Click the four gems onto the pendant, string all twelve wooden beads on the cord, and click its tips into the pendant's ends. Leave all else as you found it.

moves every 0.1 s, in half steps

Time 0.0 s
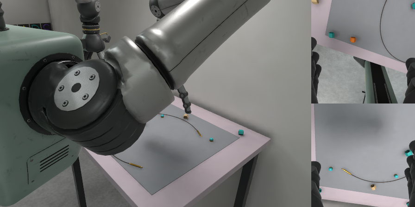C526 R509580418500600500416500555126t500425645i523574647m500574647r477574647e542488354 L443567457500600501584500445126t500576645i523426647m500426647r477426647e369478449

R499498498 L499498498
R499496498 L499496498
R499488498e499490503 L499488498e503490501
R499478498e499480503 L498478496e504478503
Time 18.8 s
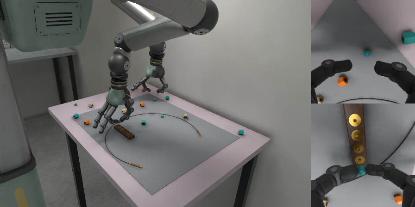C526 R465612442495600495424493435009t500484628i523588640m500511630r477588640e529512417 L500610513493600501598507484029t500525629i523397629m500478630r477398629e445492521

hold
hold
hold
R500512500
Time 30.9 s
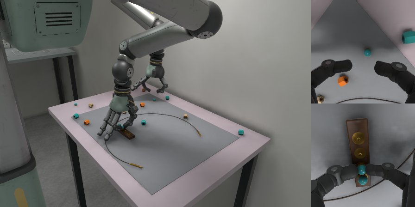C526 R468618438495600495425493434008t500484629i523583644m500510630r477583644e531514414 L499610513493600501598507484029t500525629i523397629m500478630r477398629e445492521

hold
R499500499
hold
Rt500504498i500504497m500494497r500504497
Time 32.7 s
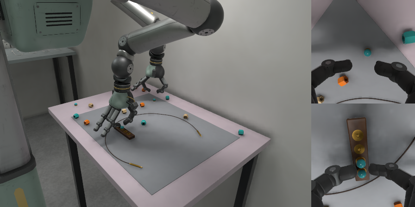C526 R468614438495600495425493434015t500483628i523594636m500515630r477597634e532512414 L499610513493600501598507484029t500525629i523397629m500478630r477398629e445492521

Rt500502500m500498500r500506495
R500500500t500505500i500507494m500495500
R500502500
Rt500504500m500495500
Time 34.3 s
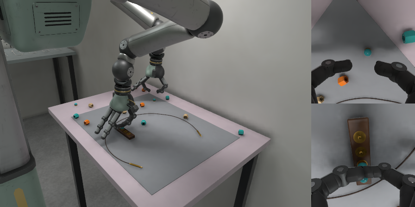C526 R468617439495600496425493434000t500493624i523595636m500505626r477594636e531514413 L499610513493600501598507484029t500525629i523397629m500478630r477398629e445492521

R500500497i500494504r500493504
R500500497t500520486m500466470r500494504
Rt500521484i500496502m500466468r500494504
Rt500521483i500495503m500466467r500493504
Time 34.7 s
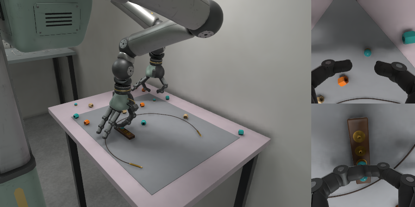C526 R468616439495600495425493434000t500493626i523588640m500504629r477586641e532514414 L499610513493600501598507484029t500525629i523397629m500478630r477398629e445492521

Ri500494503m500466466r500496502
R500502497i500495503m500467467r500499500
R500494497t500513489i500502499m500475478r500506496
R499484499t500497499i500512492m500498495r500513491
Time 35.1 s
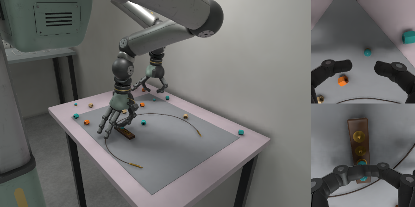C526 R468615438495600495425493434000t500493627i523586642m500504629r477586641e532513414 L499610513493600501598507484029t500525629i523397629m500478630r477398629e445492521

R499476499t500485502i500513491m500516501r500516489
R499478499t500484503i500512491m500519502
R499486499i500510492r500508494
hold
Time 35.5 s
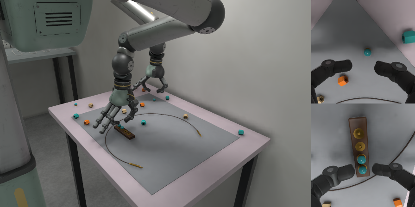C526 R468611438495600495425493434025t500478629i523600631m500521630r477601630e532511414 L499610513493600501598507484029t500525629i523397629m500478630r477398629e445492521

Rt500496500r500502498
hold
R500496497 L499504499t500498500m500501500
R505480490r500503497 L500530494t500495500m500505500
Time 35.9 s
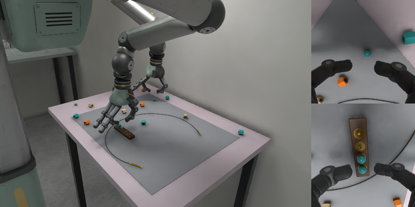C526 R468611438495600495425493434029t500476629i523603629m500522630r477600632e532511414 L500611513494600501599507484028t500524629i523397629m500478630r477398629e445492521

R515464478 L503556492t500495500
R541468453e541464455 L502552493t500496500m500505500
R562482428 L502532496t500497500m500505500
R570492416 L502512496t500497500m500505500
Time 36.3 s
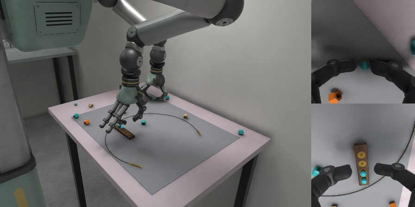C526 R478605427495600495425493434029t500475629i523603629m500522631r477600631e541505404 L500621512493600501598507484017t500519629i523397629m500484630r477398629e448500517

R571498412 Lt500497500m500505500
R571500412 L497498500t500496499m500505500
R567500416 Lt500496499m500505500
R565500420e524470377 Lt500496500m500505500
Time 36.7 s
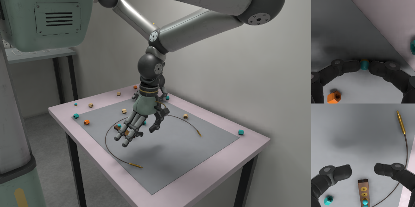C526 R494605409494600496425493434029t500475629i523603629m500522631r477600631e550501377 L500621512493600501598507484009t500516629i523397629m500489631r477398629e448500517

R561500427e511474380 Lt500500499m500502499
R549498440e499490391 Lt500498498i500502502m500504497r500502502
R536498454e492500410 Lt500496497i500506505m500507495r500506505
R520498474e493502450 Li500508506r500507506
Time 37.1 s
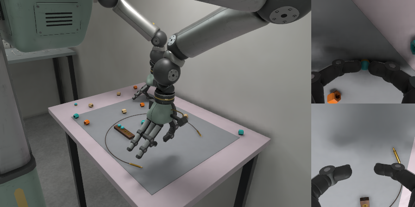C526 R504605397494600496425493434029t500475629i523603629m500522631r477600631e551497353 L500621512493600501598507484008t500516629i523401633m500490630r477401632e448500517

Re498500489 L497496500t500495497i500507505m500508496r500506505
L497482500t500495498i500506505r500506505
L495466494500498500500i500507504r500507505
L485452460500494500500i500507504
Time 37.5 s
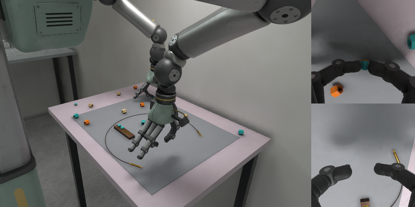C526 R504605397494600496425493434029t500475629i523603629m500522631r477600631e551497351 L500616511493600501599507485008t500516629i523410639m500490630r477409638e447498518

L473448416500486500500i500504503
L465466392500474500500r500503502
L460488377500464500500
L458500379500456500500r500503502
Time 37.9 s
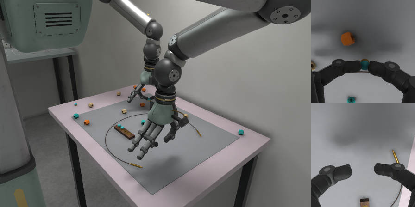C526 R504605396494600496425493434029t500475629i523603629m500522631r477600631e551497351 L492610487494600500600506507008t500516629i523412641m500490630r477412641e445496520

R499500501 L458500376499450501500e518528478
L460500375499446501500e521532473
L460498375500446500500
L460498375500448500500
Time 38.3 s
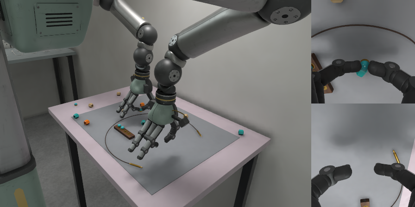C526 R504605397494600496425493434029t500475629i523603629m500522631r477600631e551498351 L484610460494600497589506544008t500516629i523411640m500490630r477414642e449503515

L460500377499454501500
L459500383499462501500
L466502396500472503500e540518440
L474510421501484501500e540502443
